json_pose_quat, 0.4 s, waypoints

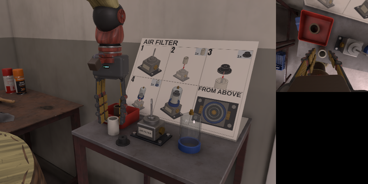R 424 202 56, -1 0 -100, 59 -81 0, 48. Camera 154 -320 305, 54 79 -29, 82 -57 0
{"arm": {"position": [0.424, 0.202, 0.056], "rotation": [0.001, -0.950, -0.311, 0.002], "gripper": 0.048}}

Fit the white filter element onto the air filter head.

{"arm": {"position": [0.423, 0.202, 0.045], "rotation": [0.000, -0.940, -0.340, -0.003]}}
